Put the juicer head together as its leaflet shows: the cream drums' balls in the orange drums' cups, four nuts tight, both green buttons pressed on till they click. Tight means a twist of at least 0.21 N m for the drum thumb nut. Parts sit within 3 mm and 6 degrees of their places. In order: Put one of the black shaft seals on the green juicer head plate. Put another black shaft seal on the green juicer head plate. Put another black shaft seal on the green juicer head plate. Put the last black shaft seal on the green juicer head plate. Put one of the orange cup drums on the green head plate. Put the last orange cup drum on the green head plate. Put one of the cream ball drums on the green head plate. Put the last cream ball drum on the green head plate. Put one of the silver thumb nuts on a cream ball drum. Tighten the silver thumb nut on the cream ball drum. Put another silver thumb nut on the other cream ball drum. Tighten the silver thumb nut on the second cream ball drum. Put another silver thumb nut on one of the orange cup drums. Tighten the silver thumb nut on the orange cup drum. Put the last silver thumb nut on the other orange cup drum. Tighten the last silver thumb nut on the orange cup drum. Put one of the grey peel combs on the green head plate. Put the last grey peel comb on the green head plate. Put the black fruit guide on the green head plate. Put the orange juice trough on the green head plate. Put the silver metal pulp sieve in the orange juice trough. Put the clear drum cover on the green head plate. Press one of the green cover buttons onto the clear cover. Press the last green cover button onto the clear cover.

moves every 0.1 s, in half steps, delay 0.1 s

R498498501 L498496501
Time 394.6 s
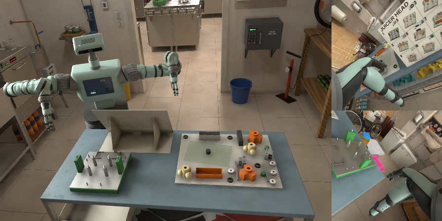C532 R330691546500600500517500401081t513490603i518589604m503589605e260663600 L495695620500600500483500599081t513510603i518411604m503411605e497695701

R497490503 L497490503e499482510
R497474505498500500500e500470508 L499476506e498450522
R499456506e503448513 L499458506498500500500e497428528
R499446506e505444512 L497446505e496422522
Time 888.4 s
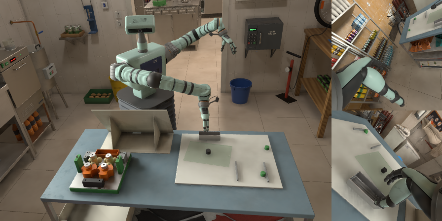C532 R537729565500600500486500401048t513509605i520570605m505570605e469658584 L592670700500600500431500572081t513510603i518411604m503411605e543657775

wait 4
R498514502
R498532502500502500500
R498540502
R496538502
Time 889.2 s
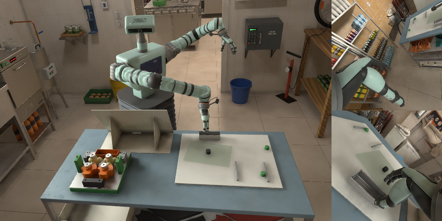C532 R537731565500600500486500401048t513509605i520570605m505570605e470661585 L592670700500600500431500572081t513510603i518411604m503411605e543657775

R496532502
R496520500
R496508500
hold
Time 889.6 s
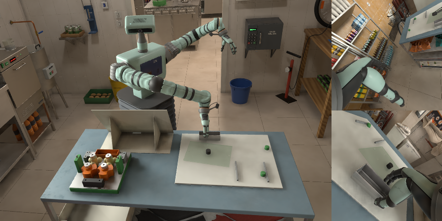C532 R537740566500600500485500401048t513509605i520570605m505570605e471666586 L592670700500600500431500572081t513510603i518411604m503411605e543657775

hold
Rt500503500i500497500m500497500
Rt500505500i500495500m500495500
Rt500505500i500495500
Rt500504500i500495500m500495500
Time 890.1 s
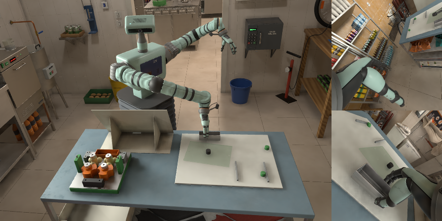C532 R537740566500600500485500401044t513511605i520567605m505568605e471666586 L592670700500600500431500572081t513510603i518411604m503411605e543657775

Rt500504500i500495500m500495500
Rt500504500m500495500
Rt500499500i500501500m500495500
Rt500509499i500497500m500497499
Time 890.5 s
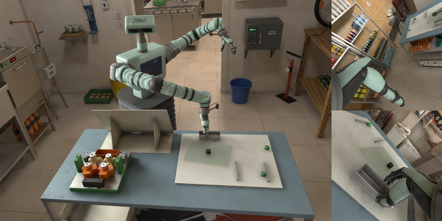C532 R537740566500600500485500401036t513514605i520563605m505563605e471666586 L592670700500600500431500572081t513510603i518411604m503411605e543657775

Rt501520495i499491498m500493497
Rt502529491i499487497m499489495
Rt502526492
Rt503527492i499486497m499486496
hold
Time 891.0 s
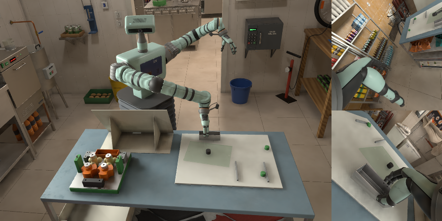C532 R537740566500600500485500401032t513517604i520562605m505562605e471666586 L592670700500600500431500572081t513510603i518411604m503411605e543657775

R496492500
R496486500
R498478500
R498474500
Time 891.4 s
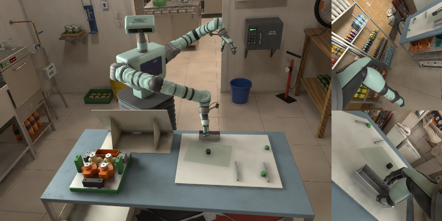C532 R537739566500600500486500401032t513517604i520561605m505561605e471665586 L592670700500600500431500572081t513510603i518411604m503411605e543657775

R496474500
R496476500
R496484500
hold
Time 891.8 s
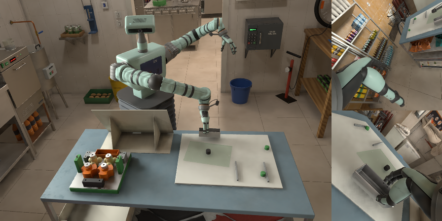C532 R537734566500600500485500401032t513517604i520561605m505561605e470662585 L592670700500600500431500572081t513510603i518411604m503411605e543657775

hold
hold
R484488492500510500500
R472480481500520498500
R463478473500526498500
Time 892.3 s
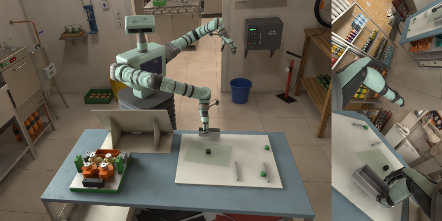C532 R536733565500600500482500402032t513517604i520561605m505561605e470661585 L592670700500600500431500572081t513510603i518411604m503411605e543657775

R455480469500528500500
R449480465500532500500
R447482461500536500500e481496479
R445482461500538500500e479496479
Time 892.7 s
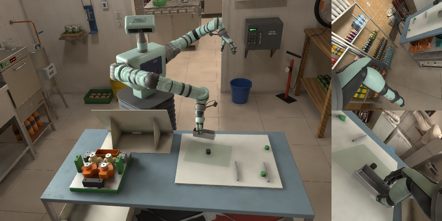C532 R528730559501600500465500406032t513517604i520561605m505561605e466657580 L592670700500600500431500572081t513510603i518411604m503411605e543657775

R445482461500538500500e478494481
R445482461500538502500
R443484461500538502500
R443484461500536500500
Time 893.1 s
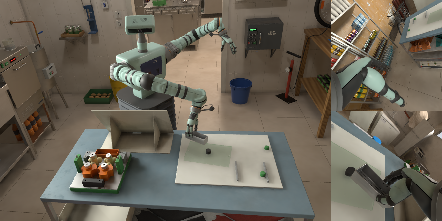C532 R515726549501600500437500422032t513517604i520561605m505561605e460656575 L592670700500600500431500572081t513510603i518411604m503411605e543657775

R445484461500536500500
R445482459500538500500
R445482461500538500500
R445484461500536500500
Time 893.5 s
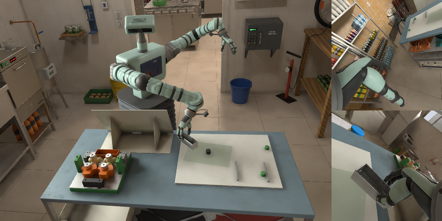C532 R504723540501600499418501443032t513517604i520561605m505561605e455654571 L592670700500600500431500572081t513510603i518411604m503411605e543657775

R445484461500536500500
R443482461500536502500
R441482464498536502500
R439482468498538500500
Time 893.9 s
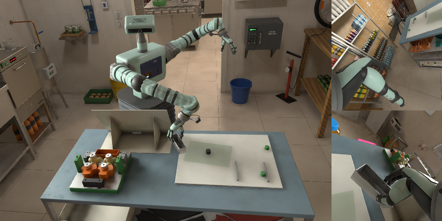C532 R492720531500600500405500469032t513517604i520561605m505561605e450653568 L592670700500600500431500572081t513510603i518411604m503411605e543657775

R439482470500538500500
R437482476500536500500
R434482482500536500500
R432482486500538500500
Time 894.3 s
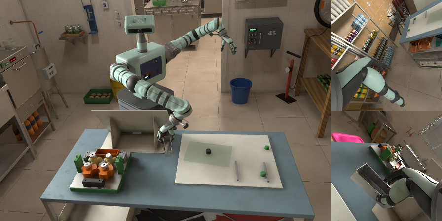C532 R479717524500600499400500497032t513517604i520561605m505561605e444652565 L592670700500600500431500572081t513510603i518411604m503411605e543657775

R432482492500538502500
R432482498500536502500
R432482504500536500500e444490485
R432482508500536500500e438492486
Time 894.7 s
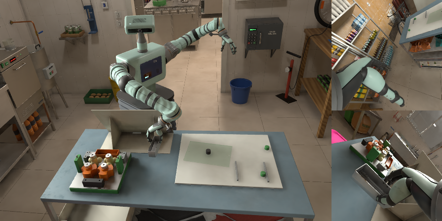C532 R467714522500600498402500522032t513517604i520561605m505561605e434649561 L592670700500600500431500572081t513510603i518411604m503411605e543657775

R432484512500538500500e436492488
R432484514500538500500
R432484516502536502500
R434484516502536502500
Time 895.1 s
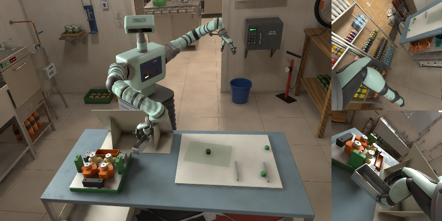C532 R452711523500600498413501548032t513517604i520561605m505561605e418647559 L591670700500600500431500572081t513510603i518411604m503411605e543657775

R434484516500538500500
R434484516500538500500
R434484516502536500500
R434484516502536502500
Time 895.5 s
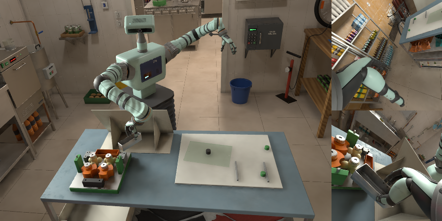C532 R438707527499600498430501571032t513517604i520561605m505561605e403645559 L592670700500600500431500572081t513510603i518411604m503411605e543657775

R434484516500538502500
R434486516500538500500
R434490516502536500500
R434498516502536502500t501527492i498485497m500487496
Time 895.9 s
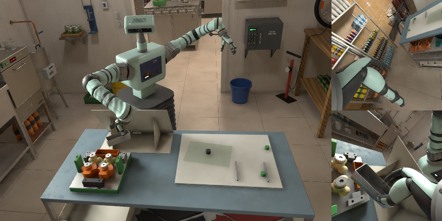C532 R423704530498600498453500588032t513517604i520561605m505561605e388644563 L591670700500600500431500572081t513510603i518411604m503411605e543657775

R436508516500538502500
R444522515500536500500
R452534511500534500500
R466540509500532500500
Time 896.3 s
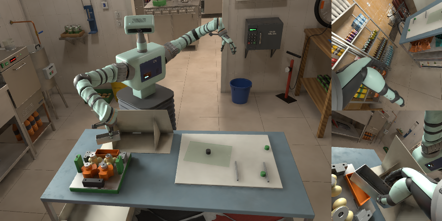C532 R408707533497600500482500598032t512517604i520561606m505562605e376645567 L591670700500600500431500572081t513510603i518411604m503411605e543657775

R478540505500528500500
R486536504500522500500
R492530504500518500500
R496524504500514500500t504527492i498486496
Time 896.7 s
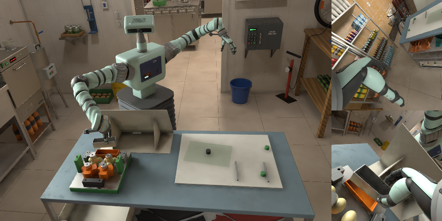C532 R402716534497600501504499600032t511517604i520561606m505562605e373648569 L591670699500600500431500572081t513510603i518411604m503411605e543657775

R496522504498510500500
R498524502498506500500
R500526502
R500518502
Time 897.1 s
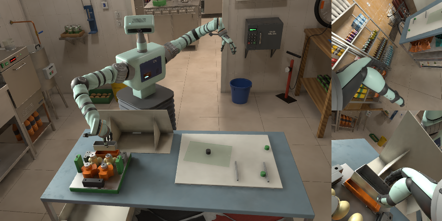C532 R402722534497600501512500599032t512517604i519561605m505561605e373650568 L591670699500600500431500572081t513510603i518411604m503411605e543657775

R500508502
hold
hold
hold
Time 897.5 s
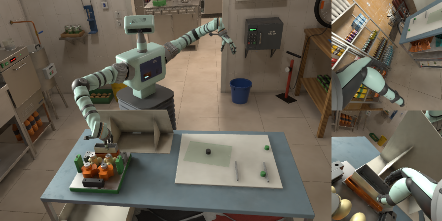C532 R402726534497600501512500599032t513517604i519561605m505561605e373651568 L591670699500600500431500572081t513510603i518411604m503411605e543657775

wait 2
R500496502
hold
R500498504
hold
R500496502
hold
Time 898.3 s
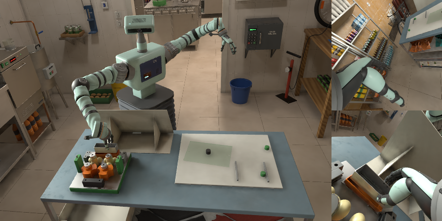C532 R402726535497600500512500599032t513517604i519561605m505561605e373651568 L591670699500600500431500572081t513510603i518411604m503411605e543657775

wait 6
R498500502498500502500
R496502504492500502500
R496502506488498502500
R496502506488498502500
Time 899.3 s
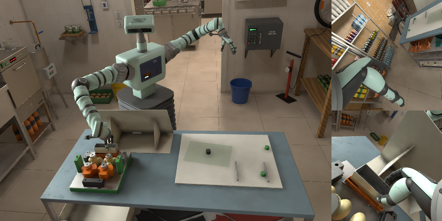C532 R402726534496600499512501599032t513517604i519561605m505561605e372651568 L591670699500600500431500572081t513510603i518411604m503411605e543657775

R498502506492500502500
R500504504
R500504502
hold
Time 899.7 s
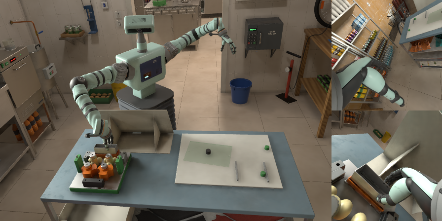C532 R401727535495600492511509599032t513517604i519561605m505561605e371650570 L591670700500600500431500572081t513510603i518411604m503411605e543657775

R498498504
R498496506
R500498504504500500500
R500500500508500498500
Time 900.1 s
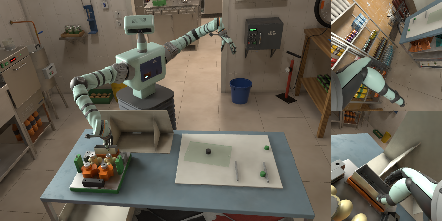C532 R401728535495600492511509599032t513517604i519561605m505561605e370650570 L591670699500600500431500572081t513510603i518411604m503411605e543657775

R498502498512500498500
R498502494514500498500
R498504496510500498500
R498506498
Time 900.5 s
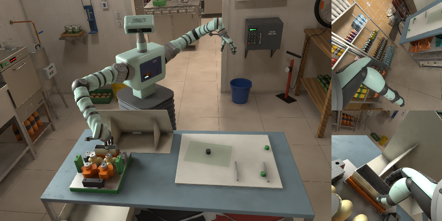C532 R401729535496600499511501599032t513516604i519561605m505561605e374652567 L591670699500600500431500572081t513510603i518411604m503411605e543657775

R498506500
R498506502
R500506502
R500508502
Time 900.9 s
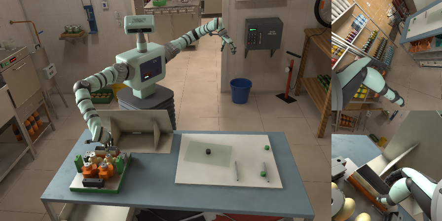C532 R401731534497600502511498599032t513516604i519561605m505561605e375654566 L591669700500600500431500572081t513510603i518411604m503411605e543657775

R500508502
R498508502t501527492i500486496
R498504502
hold
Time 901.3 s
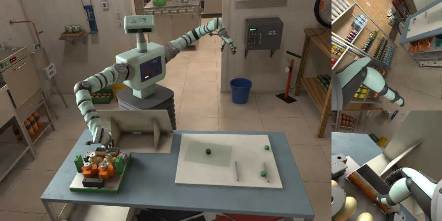C532 R401734534496600502511498599032t513516604i519561605m505561605e376655566 L591670699500600500431500572081t513510603i518411604m503411605e543657775

hold
Rt501514497i499493498m500493498
Rt501500500i499500500m500499500
Rt500499500i500501500m500501500
Rt500499500i500502500m500502500
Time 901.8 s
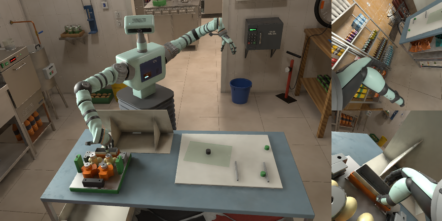C532 R401734535496600502512498599033t513516605i520562605m505561605e376655566 L591670700500600500431500572081t513510603i518411604m503411605e543657775

Rt500499500i500502500m500502500
Rt500498500i500503500m500503500
Rt500493500i500507500m500507500
R500498502t500494500i500505500m500506500
Rt500496500
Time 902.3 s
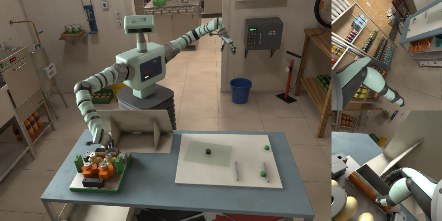C532 R401734534496600502511498599042t513512605i520566605m506566605e376655566 L591670699500600500431500572081t513510603i518411604m503411605e543657775

Rt500499500i500501500m500501500
R500488500500498500500t500501500
R504472500500494500500
R512462498500486500500
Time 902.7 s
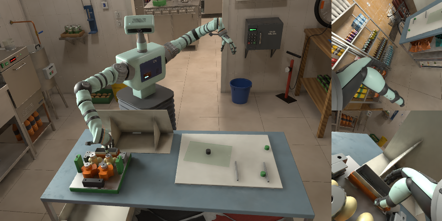C532 R402733534496600502511498599049t513508605i520569605m506570605e376655566 L591670699500600500431500572081t513510603i518411604m503411605e543657775

R522462497500478500500
R532466495500472500500t500504500i500496500m500496500
R542470493500468500500t500507500i500497500
R550474491500466500500t500501500i500498500m500498500
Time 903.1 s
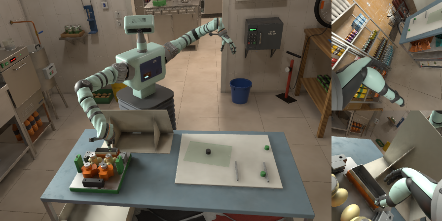C532 R406726533496600501495499600047t513510605i520569605m506569605e378652565 L591669700500600500431500572081t513510603i518411604m503411605e543657775

R554480489500464500500t500500499i500499500m500499500
R556486489500464500500t500509499i500494500m500494499
R558488489500464500500t500502500i500498500m500497500
R558490489500464498500t500506499i500497499m500496499
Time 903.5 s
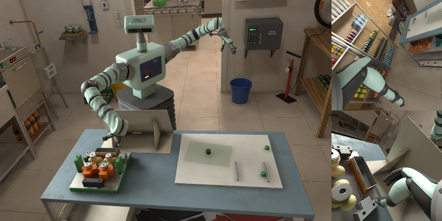C532 R417722531496600501472498596042t513512604i520567605m506566605e388652561 L591670699500600500431500572081t513510603i518411604m503411605e543657775

R558492489500464498500t500498500i500501500m500501500
R558492487500462500500i500500501
R556492487500462500500i500500501
R558492489498464498500
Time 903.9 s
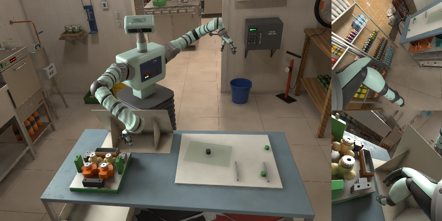C532 R430720528497600500446498584034t513517604i520564605m506563605e402652558 L591670700500600500431500572081t513510603i518411604m503411605e543657775

R558492489498464498500
R556492487500464500500
R556492487500464500500
R556494489498464498500
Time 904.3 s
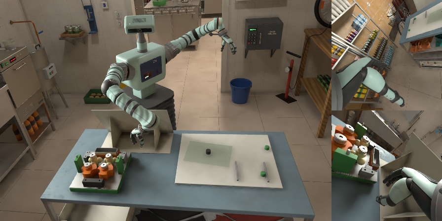C532 R445719525497600500423498563035t513515604i520563606m506564605e416651558 L591670700500600500431500572081t513510603i518411604m503411605e543657775

R558492489498462498500
R556492491500462500500
R558492493500464500500
R558492497498464498500
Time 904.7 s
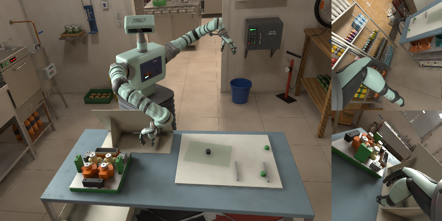C532 R458718523498600499408498539036t513515604i520563606m506564605e429651560 L591670700500600500431500572081t513510603i518411604m503411605e543657775

R558492501498464498500
R558492507500464498500
R556492511500462498500
R556492517500462500500
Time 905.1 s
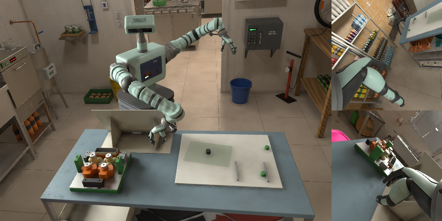C532 R472717523499600499401499512036t513515604i520563606m506564605e440651563 L592670700500600500431500572081t513510603i518411604m503411605e543657775

R553492521500464500500
R551492525500464498500
R551492527500464498500
R549492531500464498500
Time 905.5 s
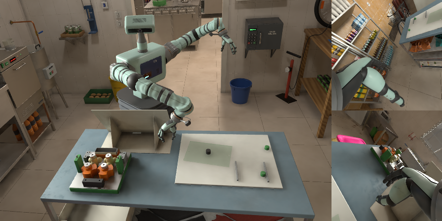C532 R484716528499600499401499484036t513515604i520563606m506564605e446649567 L592670700500600500431500572081t513510603i518411604m503411605e543657775

R545492535500464500500
R545492537500464500500
R543492537500464498500
R545492537502464498500
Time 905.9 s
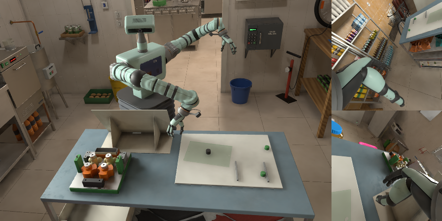C532 R495714535499600498410499457036t513515604i520563606m506564605e451647570 L592670700500600500431500572081t513510603i518411604m503411605e543657775

R545492537502464500500
R543492539500464500500
R543492539500462498500
R543492537502462498500
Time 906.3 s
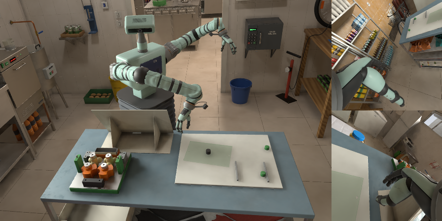C532 R506713544500600499425499434036t513515604i520563606m506564605e455644573 L592670700500600500431500572081t513510603i518411604m503411605e543657775

R545492537502464500500
R545492537500464500500
R543492539500464500500
R543492537500464498500
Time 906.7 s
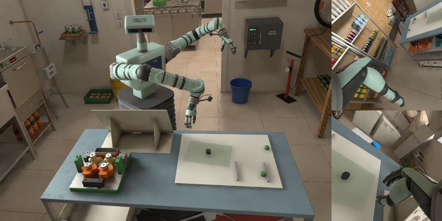C532 R516712552500600499447499415036t513515604i520563606m506564605e459643577 L592670700500600500431500572081t513510603i518411604m503411605e543657775

R543492537500464498500
R539492533500466500500
R535494531502470500500
R529494527502476498500e512508506
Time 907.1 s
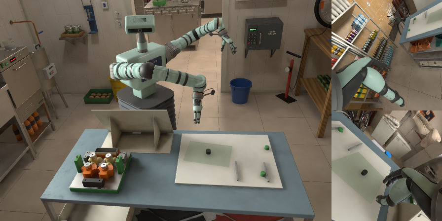C532 R526711560500600499472499404036t513515604i520563606m506564605e462642580 L592670700500600500431500572081t513510603i518411604m503411605e543657775

R525494523500478498500e508512506
R520496517500482500500e506506506
R514496512500488500500
R508496510500492498500
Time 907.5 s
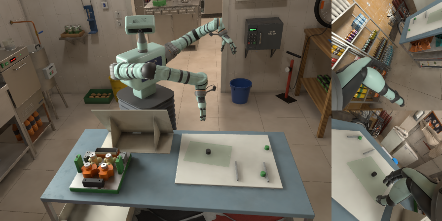C532 R532710565500600500487500401036t513515604i520563606m506564605e464643582 L592670700500600500431500572081t513510603i518411604m503411605e543657775

hold
hold
R496496500500500500500
hold
B502502496
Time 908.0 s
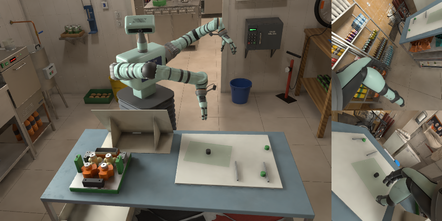C532 R534710567500600500492500400036t513515604i520563606m506564605e465643582 L592670700500600500431500572081t513510603i518411604m503411605e543657775

R496498500 B509509486
B518519473
B527528460
B535535448
